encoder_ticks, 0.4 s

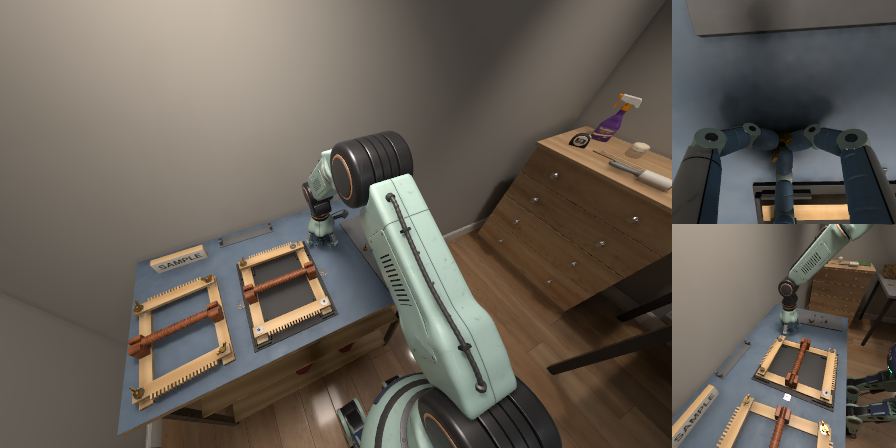R joints 0 47 85 -3 41 -148, 555 -8 3, -1 -3 -100, -86 50 -1, 9, tips 0 -15 132, 10 6 132, -9 5 132. Torso joints 281. Base. Camera 44 177 710, 61 -28 -74, -42 -91 0
2048,2585,3012,2018,2517,367,9,0,-15,132,10,6,132,-9,5,132,281,0,0,2048

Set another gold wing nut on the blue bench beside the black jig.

2048,2585,3012,2018,2517,367,11,0,-17,132,12,7,132,-11,6,132,281,0,0,2048
